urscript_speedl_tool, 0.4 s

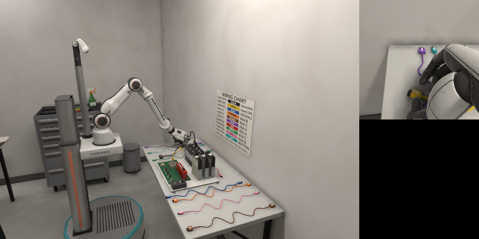R 15 794 1880, 4 88 46, 100 0 -9, 16, tips 24 40 155, 24 93 157, 9 62 105, -14 57 93, -30 55 85. Base. Camera 814, 0 29 96, 100 1 0

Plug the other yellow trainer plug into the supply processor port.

speedl(in_tool([-0.010, -0.001, 0.019, 0.01, 0.00, 0.00]), a=5)
rq_move(225)
set_thumb([0.000, 0.000, 0.000])
set_index([0.000, 0.000, 0.000])
set_middle([0.000, 0.000, 0.000])
set_ring([0.000, 0.000, 0.000])
set_little([0.000, 0.000, 0.000])
set_base([0.000, 0.000, 0.000])
